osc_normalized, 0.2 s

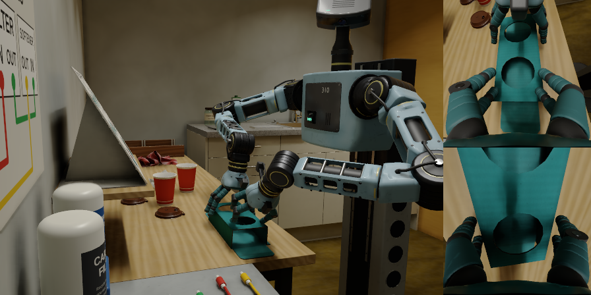R 385 -59 41, 15 0 -99, 99 -2 15, 112, tips 18 -71 129, 19 68 130, -19 70 129, -19 -69 129. L 384 92 87, 10 -71 -69, -99 2 -16, 66, tips 18 41 131, 19 -41 131, -19 -41 131, -19 40 131. Base. Camera 751 1012 415, -30 -94 -15, -95 30 1

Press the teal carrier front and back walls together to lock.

[0.010, 0.000, -0.019, -0.004, 0.125, -0.002, -1.00, 0.000, 0.023, 0.008, 0.000, -0.020, 0.005, 0.000, -0.022, 0.014, 0.000, 0.019, 0.008, 0.008, 0.075, 0.108, 0.012, 0.055, 0.018, 0.22, 0.000, -0.076, -0.006, 0.000, 0.115, -0.013, 0.000, 0.112, -0.013, 0.000, -0.137, -0.018, 0.000, 0.000, 0.000]
